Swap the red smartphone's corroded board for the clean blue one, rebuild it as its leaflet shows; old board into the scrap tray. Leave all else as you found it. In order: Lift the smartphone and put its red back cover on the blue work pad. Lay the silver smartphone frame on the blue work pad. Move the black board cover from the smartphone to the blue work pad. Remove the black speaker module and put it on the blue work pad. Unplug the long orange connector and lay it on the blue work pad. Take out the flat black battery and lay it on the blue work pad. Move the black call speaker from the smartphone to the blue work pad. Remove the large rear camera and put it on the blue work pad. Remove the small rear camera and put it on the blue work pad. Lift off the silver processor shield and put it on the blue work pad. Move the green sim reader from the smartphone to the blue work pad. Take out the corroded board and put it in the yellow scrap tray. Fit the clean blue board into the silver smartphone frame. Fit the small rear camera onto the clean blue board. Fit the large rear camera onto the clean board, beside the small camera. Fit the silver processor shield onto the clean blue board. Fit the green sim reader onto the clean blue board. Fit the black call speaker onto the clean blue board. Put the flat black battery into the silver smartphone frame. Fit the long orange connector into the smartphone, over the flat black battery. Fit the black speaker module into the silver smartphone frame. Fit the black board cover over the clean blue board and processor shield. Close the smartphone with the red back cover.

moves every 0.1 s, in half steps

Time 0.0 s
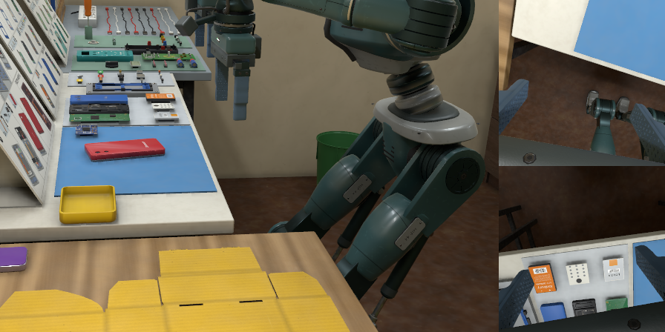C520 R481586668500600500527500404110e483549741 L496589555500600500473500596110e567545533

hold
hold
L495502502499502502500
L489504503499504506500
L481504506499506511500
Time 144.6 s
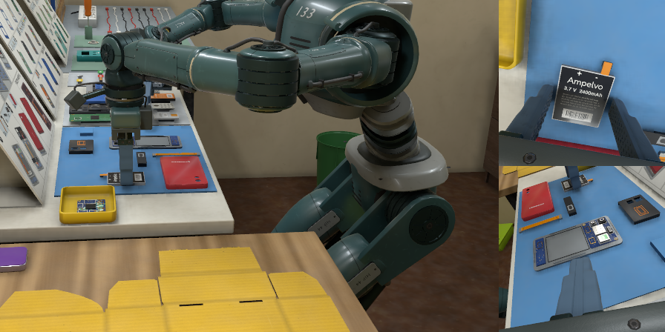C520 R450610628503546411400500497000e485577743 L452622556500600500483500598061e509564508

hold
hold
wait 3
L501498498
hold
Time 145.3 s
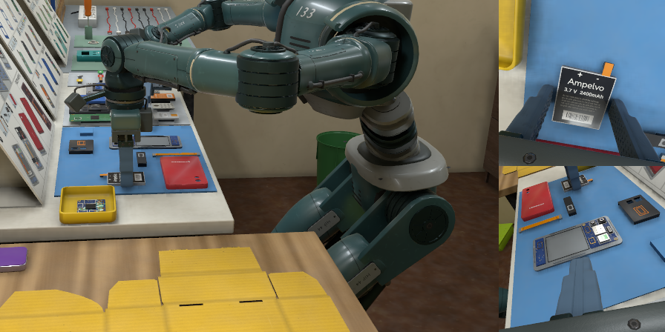C520 R450610628503546411400500497000e485577743 L452622556500600500483500598061e509564508

hold
L500500500500500500489
hold
hold
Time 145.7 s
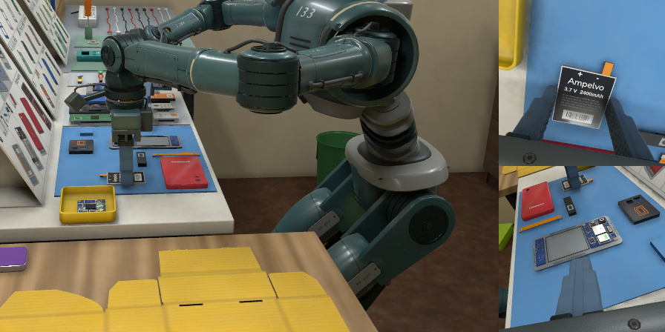C520 R450610628503546411400500497000e485577743 L452622556500600500483500598053e509564508

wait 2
L500498500500500500496
L500494500
L502486512
L503476528
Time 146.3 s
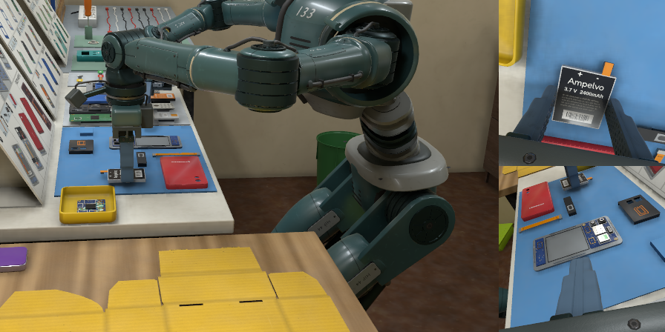C520 R450610628503546411400500497000e485577743 L452620558500600500483500598053e509563508

L505474548
L507478569
L509486589
L511490605
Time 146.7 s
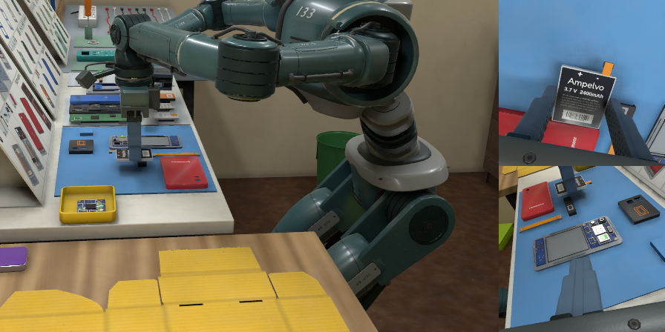C520 R450610628503546411400500497000e485577743 L454616574500600499483501598053e502561514

L512494612
L512498614502498501500
L511504605e451494568
L510508592e459494565
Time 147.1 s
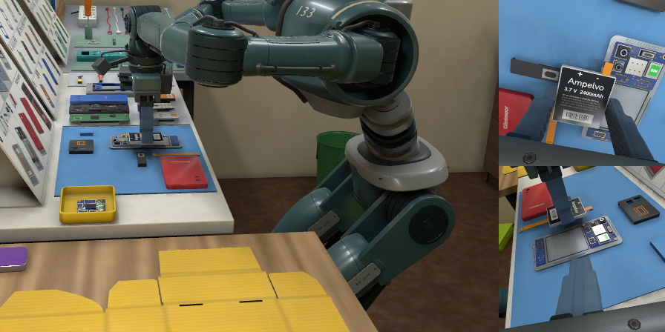C520 R450610628503546411400500497000e485577743 L456616597500600500482500598053e490560528

L509514576
L508520558
L505516535
L500506515
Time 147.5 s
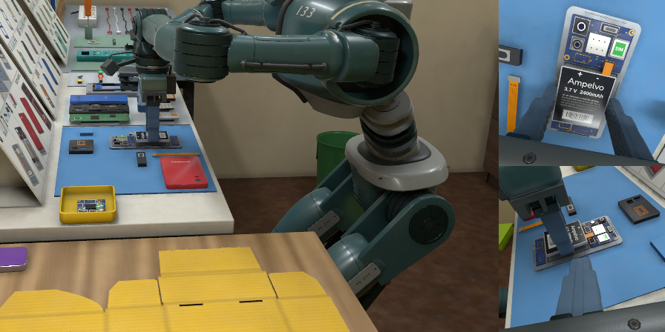C520 R450610628503546411400500497000e485577743 L457619607500600500482500598053e485561538

hold
L500500500
hold
L500502500502502501500
L499506502505502504500
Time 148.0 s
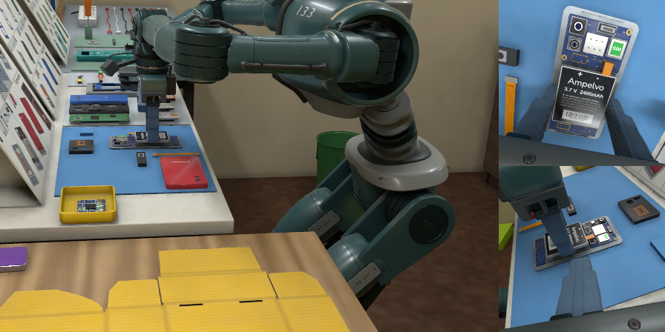C520 R450610628503545411400500497000e485577743 L457619608499600501483499598053e484561538

L501508503505502504500
L499508502
L501506498
L503502497
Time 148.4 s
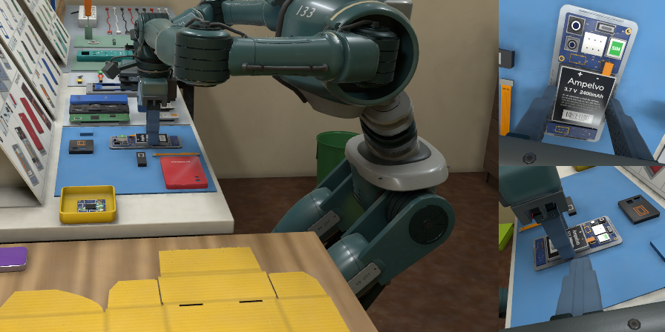C520 R450610628503545411400500497000e485577743 L457621608498600503483497599053e485563537

L506502496498500499500
L503504499495500496500
L500504500496500494500
L497502501
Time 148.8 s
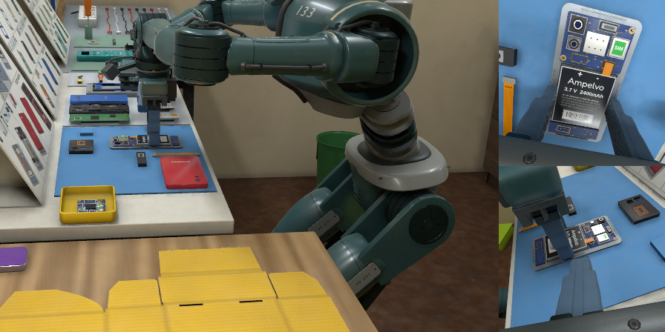C520 R450610628503546411400500497000e485577743 L458621608501600500483500599053e484562538

L497502501500500500500
hold
hold
L500500500
L500500500500500500510
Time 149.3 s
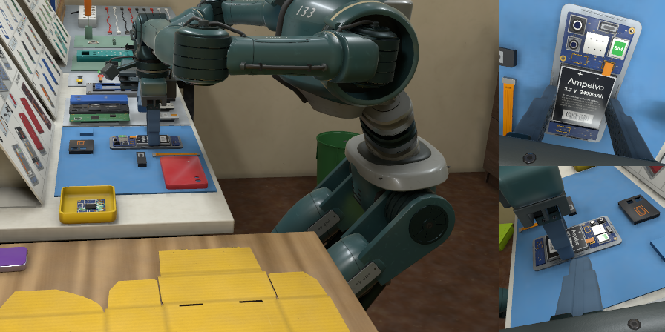C520 R450610628503546411400500497000e485577743 L457621608500600500483500599055e484562538

L500500500500500500505
hold
L500496500
L500492500
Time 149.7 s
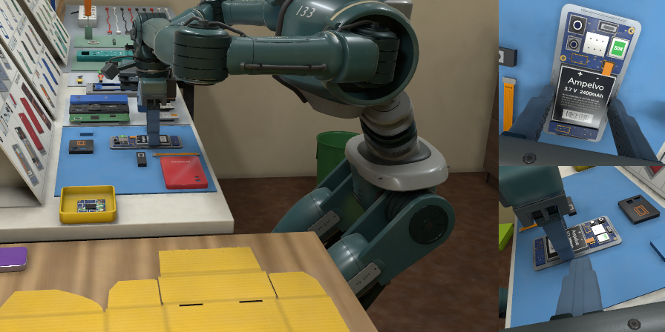C520 R450610628503546411400500497000e485577743 L457621608500600500483500599058e484562538

L500488500
L503486499
L522478485
L546474470500500500471
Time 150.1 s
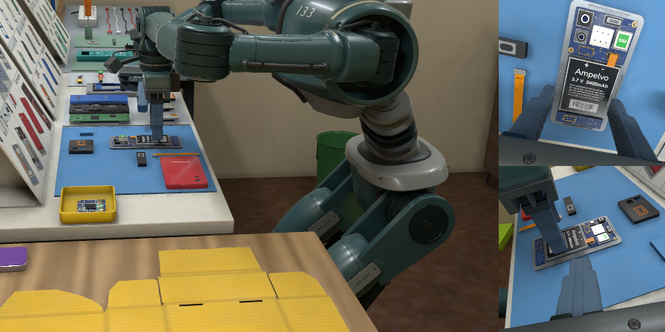C520 R450610628503545411400500497000e485577743 L461617606500600500483500599058e485561537

L574480451
L594490440500498500500
L588498442
L570502454
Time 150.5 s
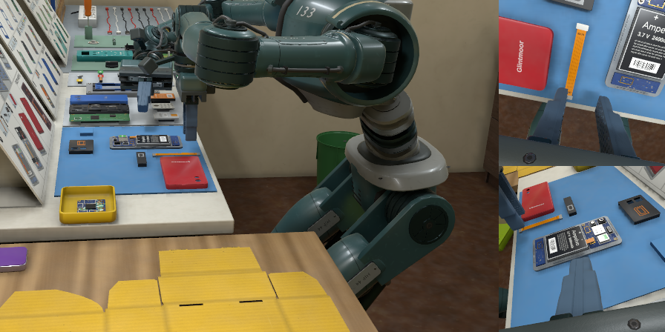C520 R450610628503545411400500497000e485577743 L478615594499600500482499598029e494559523

L539502476
L514500493
hold
hold
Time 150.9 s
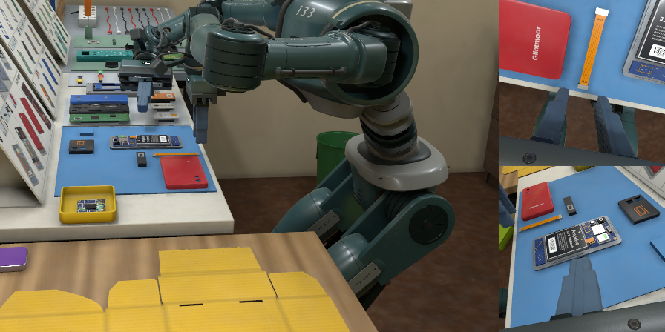C520 R450610628503545411400500497000e485577743 L482615592500600500482500598029e497559519

L499518502500500500490
L499534502
L500538500
L498530499e498508506
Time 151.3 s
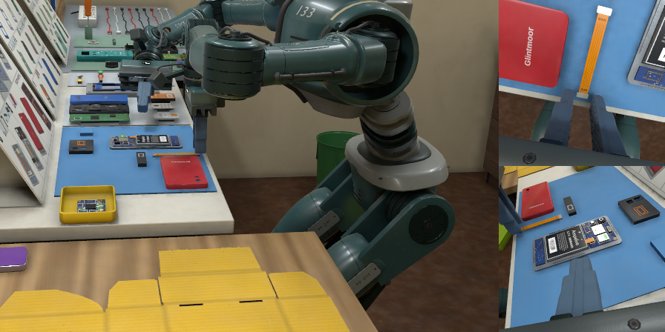C520 R450610628503546411400500497000e485577743 L482621593500600500482500598019e496562519

L500520500
L500512500
hold
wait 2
L500502500
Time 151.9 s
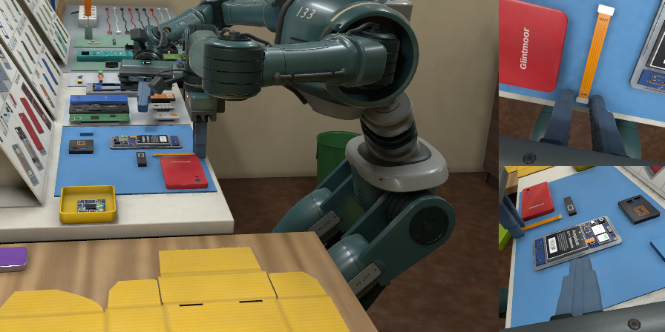C520 R450610628503545411400500497000e485577743 L481623593500600500482500598019e496563520

L500500500500500500490
hold
hold
hold
L500498500
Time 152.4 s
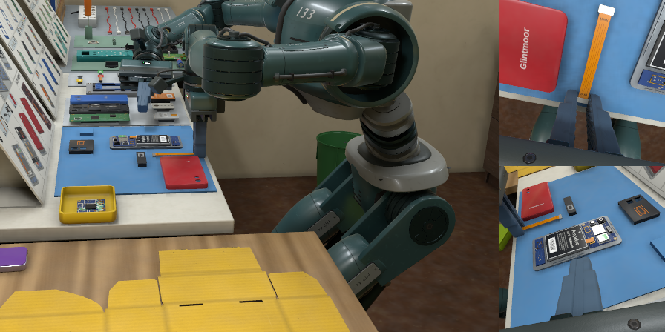C520 R450610628503546411400500497000e485577743 L481623593500600500482500598012e496563520

L500496500500500500497
L497490501500500500497
L491476511500500500505
L479464524
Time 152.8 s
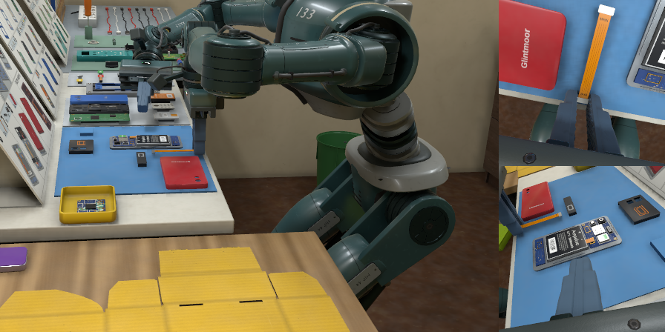C520 R450610628503546411400500497000e485577743 L481621593500600500482500598012e496562520

L459470543
L445484561
L449506556
L463520541500502500500
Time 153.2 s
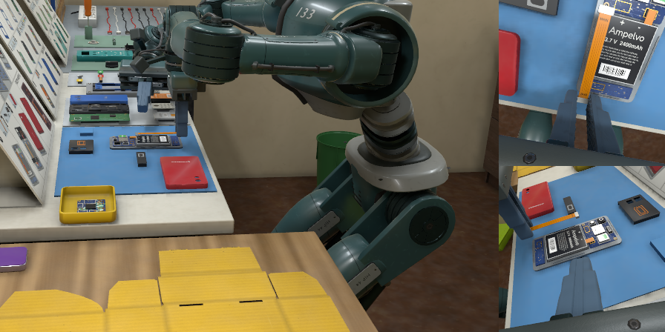C520 R450610629503546411400500497000e485577743 L471617604500600500482500598012e488560532

L480518520
hold
hold
hold
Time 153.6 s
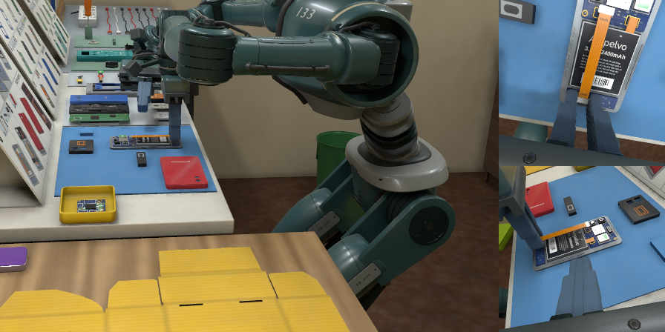C520 R450610628503546411400500497000e485577743 L468619607500600500483500599012e486561534

L503504499
L506508501
L504508500
L503506499
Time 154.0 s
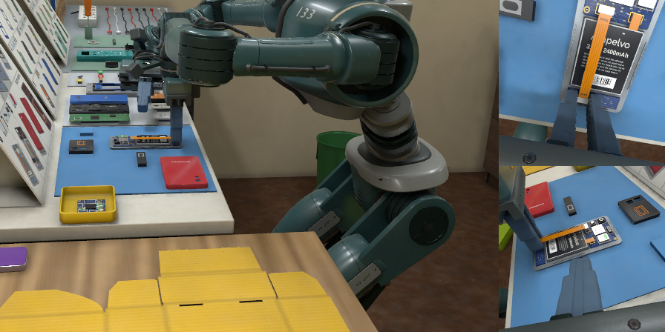C520 R450610628503546411400500497000e485577743 L469620607500600500483500599012e486562534

L500506500
hold
L500502500
hold
hold
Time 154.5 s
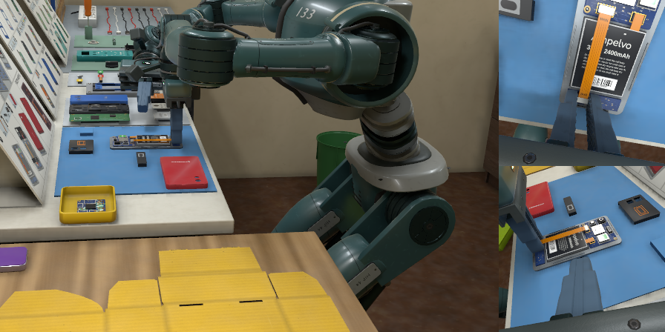C520 R450610628503546411400500497000e485577743 L469621607500600500483500599012e486562534

L500500500500500500510
L500500500500500500507
hold
hold
L500498500
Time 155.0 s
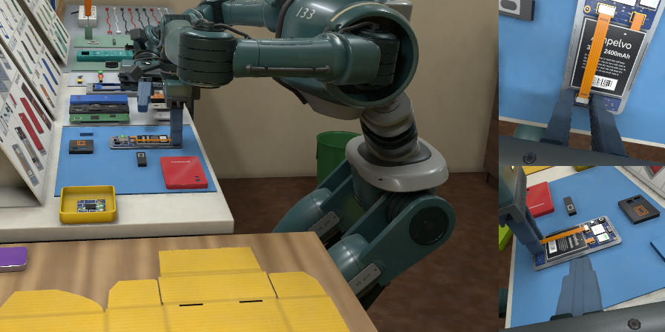C520 R450610628503546411400500497000e485577743 L469621607500600500483500599019e486562534

L500494500
L500490500
L500486500
L494486499500500500488
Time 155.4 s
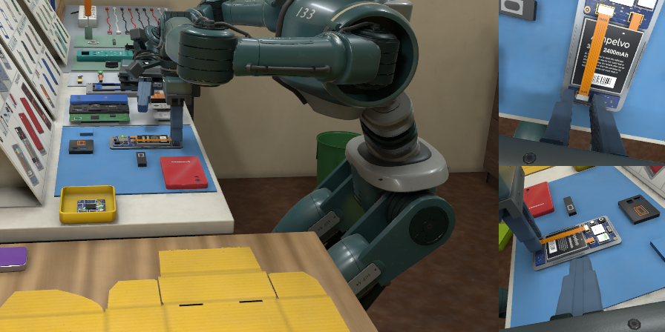C520 R450610628503546411400500497000e485577743 L469619607500600500483500599019e486561534

L479490498
L467494495
L456498492
L457504492
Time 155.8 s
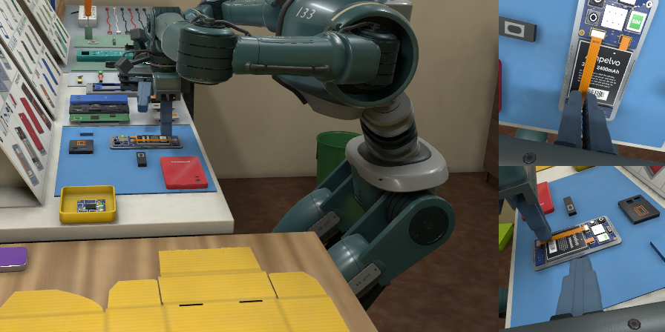C520 R450610628503546411400500497000e485577743 L463618605500600500483500599004e486561535

L467508495
L482510496
L492512499
L497512501
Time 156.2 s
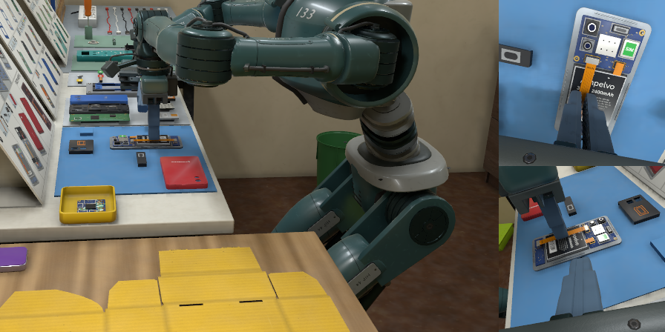C520 R450610628503546411400500497000e485577743 L458620605500600500483500599004e486562535

hold
L502504501
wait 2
L502508501
L502512501
L502516501
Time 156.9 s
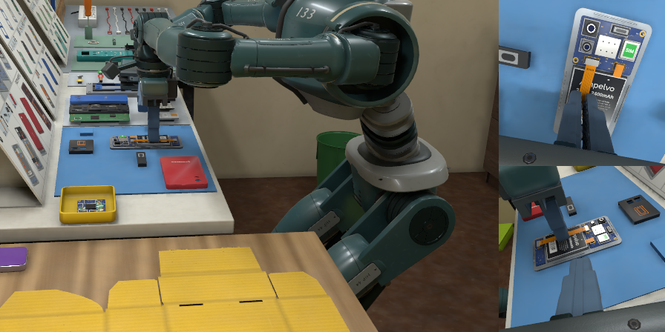C520 R450610628503546411400500497000e485577743 L458620605500600500483500599004e486563536

L502520501
hold
L502518501
L502510501
L502502501
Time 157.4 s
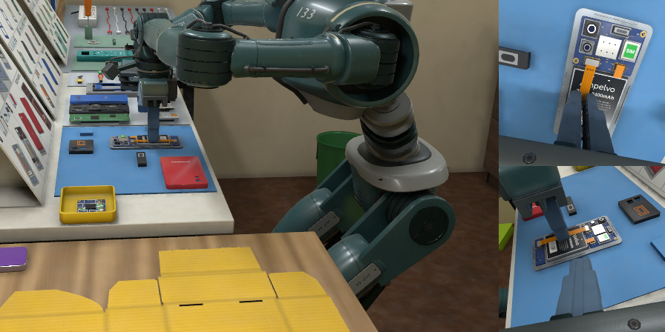C520 R450610628503546411400500497000e485577743 L458620605500600500483500599004e486563536

hold
L502502501
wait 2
L502494501
L502486496
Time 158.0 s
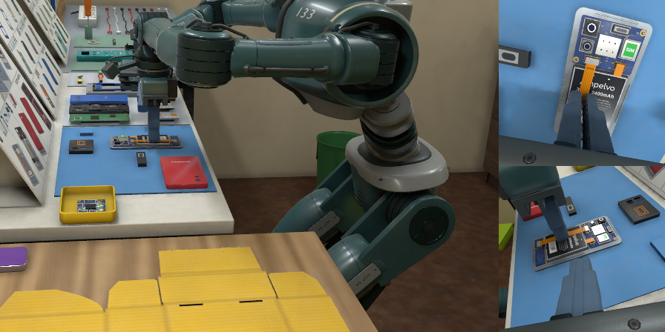C520 R450610628503546411400500497000e485577743 L458620605500600500483500599004e486563536

L498476480e510484482
L493472456500498500540e519482467
L489480425500498500540e535486443
R501502494 L488490407500500500540
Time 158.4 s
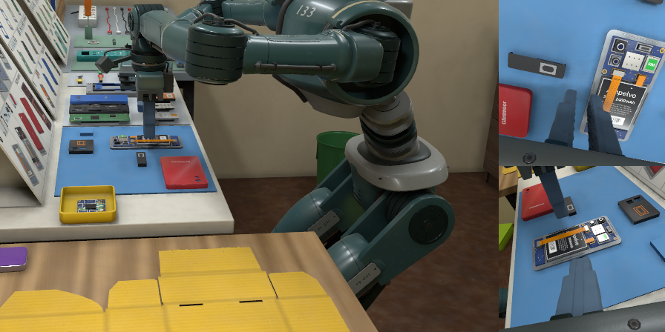C520 R450610628503545411400500497000e485577743 L457615596500600500482500598014e490559529

R507504464 L488498412500500500540
R516510428 L491498431500498500540
R520522415 L495502461500498500540
R517528420500502500500 L499502487500500500534
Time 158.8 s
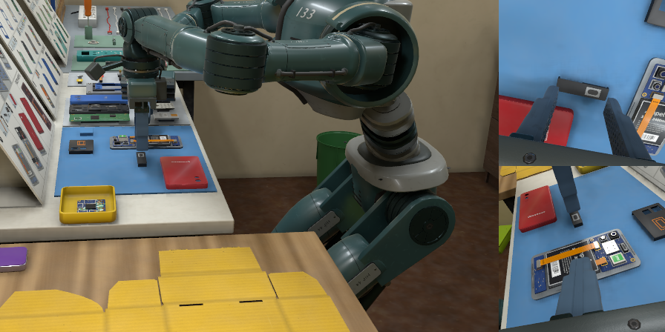C520 R453613616503546411400500497000e477578735 L455615581500600500482500598050e497560519

R510526452e468496462
R505522485e489500484
R500520500e499504497 L499500502
R499522502
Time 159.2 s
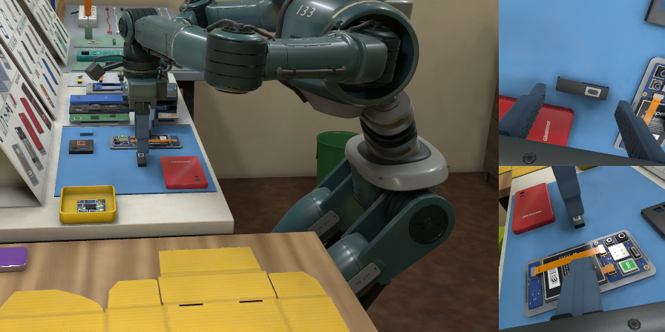C520 R454617610502545411400500498000e473578730 L455615581500600500482500598075e497560519

R500524500500500500500
R501530503
R503532503
hold
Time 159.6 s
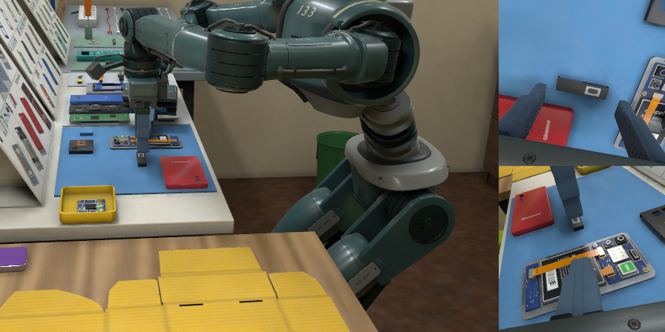C520 R454618609501543410400498498000e474580730 L456615581500600500482500598075e497560519

hold
R502532505
hold
L496502500
hold
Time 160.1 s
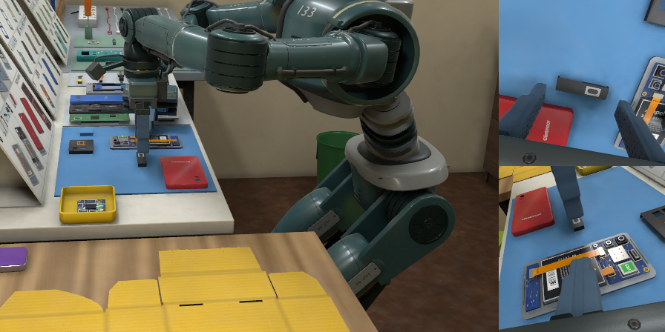C520 R454618609501542409400498498000e474581730 L456615581500600500482500598075e497560519

hold
hold
L498514499500500500495
L498528499
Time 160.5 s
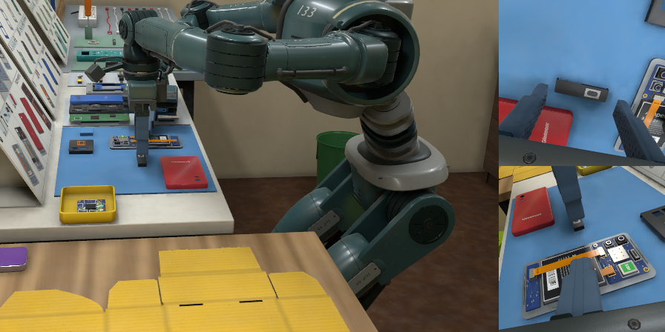C520 R454618609501542409400498498000e474581730 L455617581500600500482500598070e497560519

L498534499
L498528499
L498520499
L497512501
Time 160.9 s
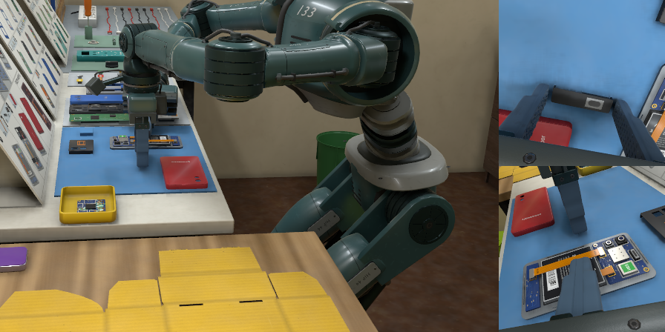C520 R454618609501542409400498498000e474581730 L455622581500600500482500598070e497563519

L497506501
hold
L498502499
hold
L498502499499500497485
hold
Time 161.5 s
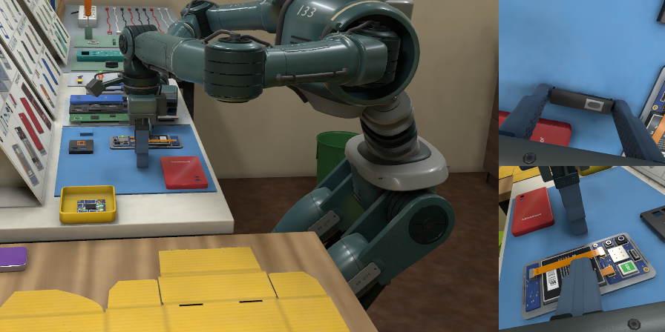C520 R454618609501542409400498498000e474581730 L455622581500600500482500598070e496564519

hold
hold
hold
hold
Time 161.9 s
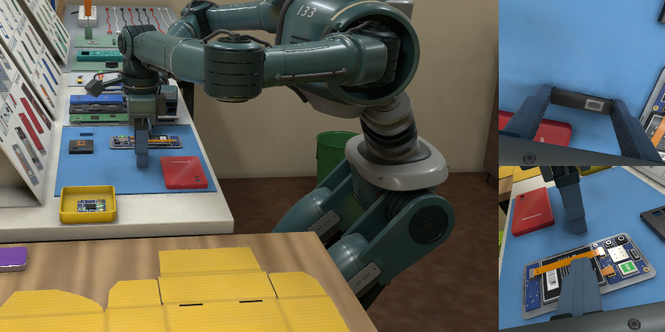C520 R454618609501542409400498498000e474581730 L455622581501600500482500598063e496564519

hold
hold
L498500499
L498498499500500500490
L499492502
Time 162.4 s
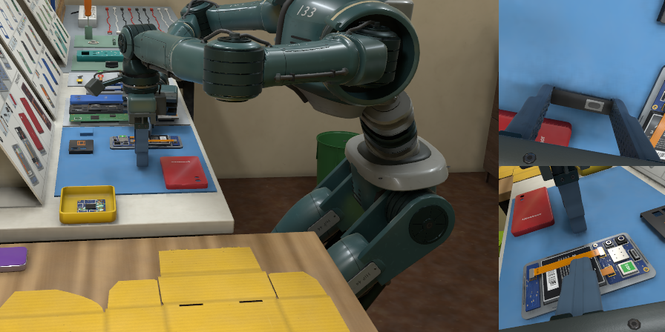C520 R454618609501542409400498498000e474581730 L455622581500600500482500598062e496563519

L504480515
L512470532
L525474559
L537482581
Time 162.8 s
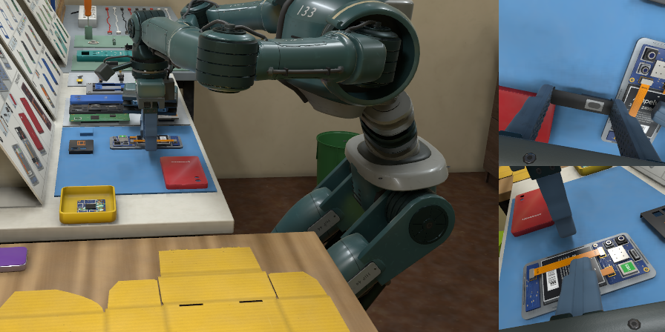C520 R454618609501542409400498498000e474581730 L459616590500600500482500598062e494561523

L543494593500502500500
L542506590
L532518571
L521524548
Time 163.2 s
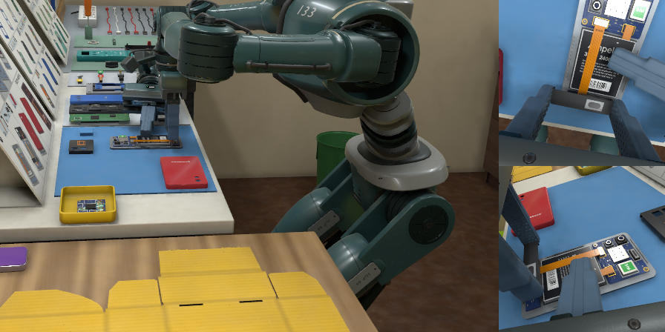C520 R454618609501542409400498498000e474581730 L467617606500600499483501598062e486561535

L510518526
hold
hold
hold
hold
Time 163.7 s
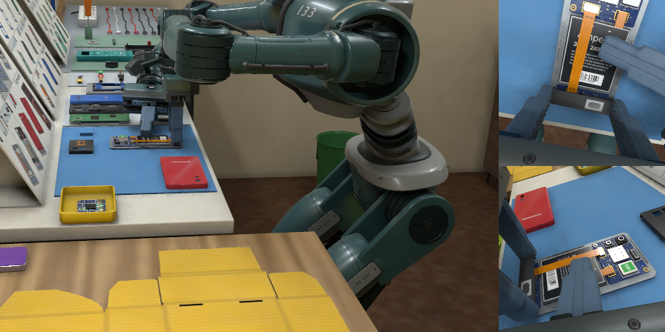C520 R454618609501542409400498498000e474581730 L468619610500600500483500598062e485562537

L498506499
L498510499501502498500
L498510499
L496508500
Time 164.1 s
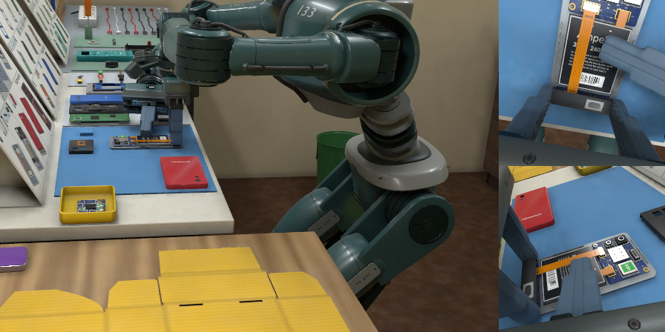C520 R454618609501542409400498498000e474581730 L468621610501600500484500599062e485563537

L496506498
L499504497
hold
hold
L498508499500500500500
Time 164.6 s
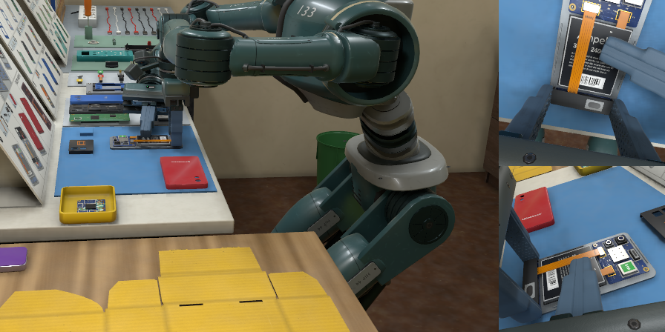C520 R454618609501542409400498498000e474581730 L468621609500600500484500599062e485563537

L498512499
L498516499
L498520499
L498520499
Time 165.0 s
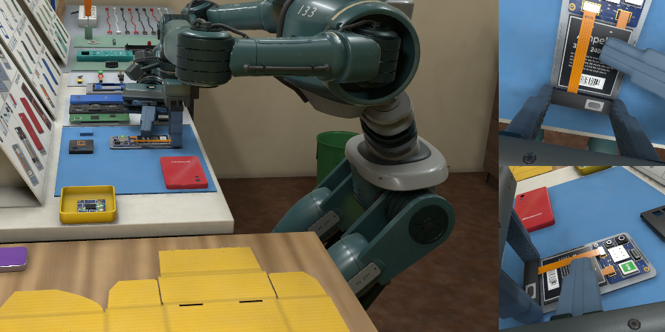C520 R454618609501542409400498498000e474581730 L468621609500600500484500599062e485563537

hold
L498506499
L498496499
L498494499
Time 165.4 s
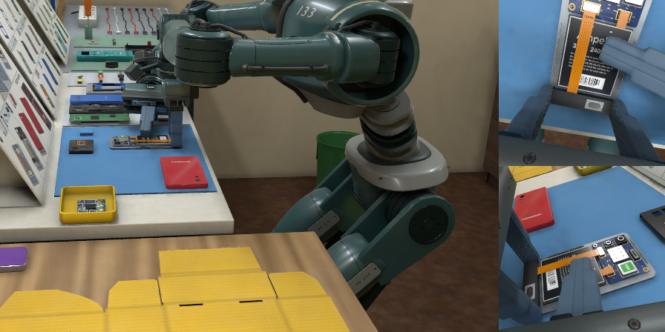C520 R454618609501542409400498498000e474581730 L468621610500600500484500599062e485563537

hold
hold
L498494499500500500510
L498494499500500500508
hold
